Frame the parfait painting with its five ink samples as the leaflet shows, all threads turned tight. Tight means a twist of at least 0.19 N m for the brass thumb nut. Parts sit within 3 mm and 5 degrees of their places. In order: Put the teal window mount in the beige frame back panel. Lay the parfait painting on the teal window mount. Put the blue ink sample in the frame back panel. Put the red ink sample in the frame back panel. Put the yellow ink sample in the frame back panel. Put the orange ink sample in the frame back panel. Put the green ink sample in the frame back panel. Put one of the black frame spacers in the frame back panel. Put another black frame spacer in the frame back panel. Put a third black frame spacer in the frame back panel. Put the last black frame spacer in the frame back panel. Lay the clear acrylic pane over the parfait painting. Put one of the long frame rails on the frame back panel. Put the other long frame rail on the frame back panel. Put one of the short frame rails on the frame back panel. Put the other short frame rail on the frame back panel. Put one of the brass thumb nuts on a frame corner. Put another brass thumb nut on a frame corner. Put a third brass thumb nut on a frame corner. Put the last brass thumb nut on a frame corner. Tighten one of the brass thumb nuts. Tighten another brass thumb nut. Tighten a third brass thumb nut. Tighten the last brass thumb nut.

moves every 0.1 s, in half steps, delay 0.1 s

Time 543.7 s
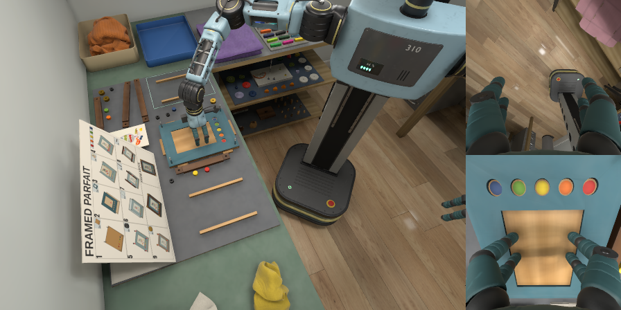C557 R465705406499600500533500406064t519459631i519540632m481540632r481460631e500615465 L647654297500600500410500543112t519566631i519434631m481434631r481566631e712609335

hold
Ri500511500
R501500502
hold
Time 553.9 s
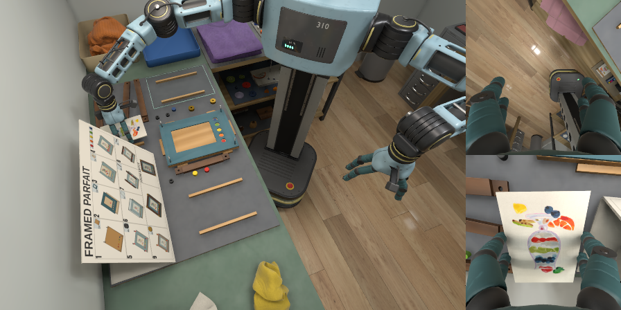C557 R393695405499600500544501410109t519438632i519563632m481563631r481438631e442617458 L592654325500600500410500543112t519566631i519434631m481434631r481566631e658609364

R589472558499406498500
R629492529499416498500
R652498502502428499500
R664500482502442499500
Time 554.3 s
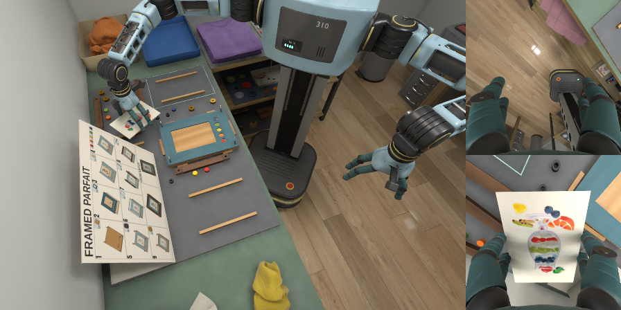C557 R411690413499600500585501448109t519438632i519563632m481563631r481438631e442613481 L592654325500600500410500543112t519566631i519434631m481434631r481566631e658609363

R663500471501450497500
R662506467501458497500
R657514467501460497500e494500474
R650530470499462498500e492502456
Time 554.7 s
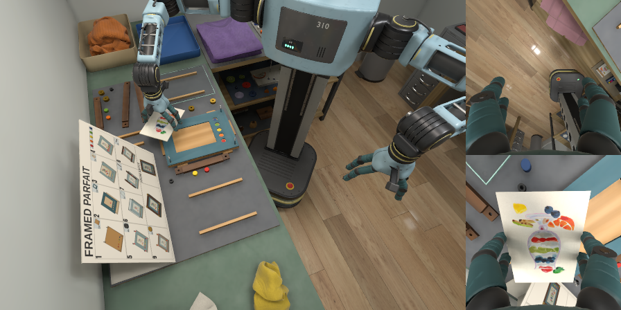C557 R438691409499600500596502473109t519438632i519563632m481563631r481438631e442614482 L592654325500600500410500543112t519566631i519434631m481434631r481566631e658609363

R634544473499466498500
R600558480499476498500
R564562488501484497500
R533546495
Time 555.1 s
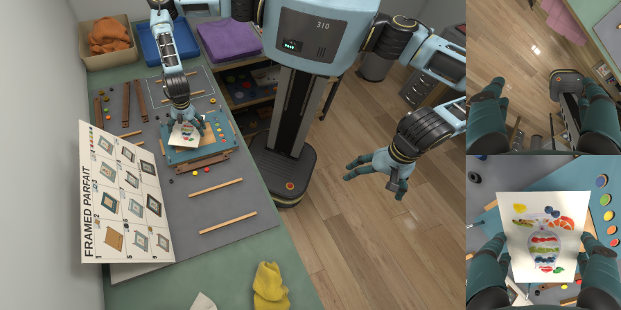C557 R457699405499600500599501489109t519438632i519563632m481563631r481438631e441615473 L592654325500600500410500543112t519566631i519434631m481434631r481566631e658609363

hold
hold
R503498501497500499500i500476504m500476504r500523504
hold
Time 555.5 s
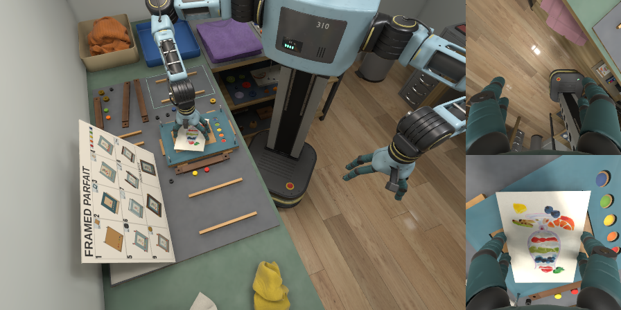C557 R459703404499600500600501490109t519438632i519563632m481563631r481438631e441616472 L592654325500600500410500543112t519566631i519434631m481434631r481566631e658609363

hold
hold
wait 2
L482492520500494500500
L460484540500486500500
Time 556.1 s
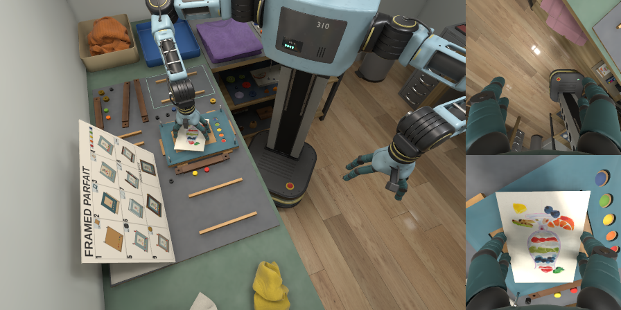C557 R459702404500600500600500490109t519438632i519563632m481563631r481438631e441616472 L592654326500600500409500542112t519566631i519434631m481434631r481566631e658609363

L428482567500476500500
R499500503 L406484587500468500500
Rr500522504 L391490602500464500500
L385494609500462500500
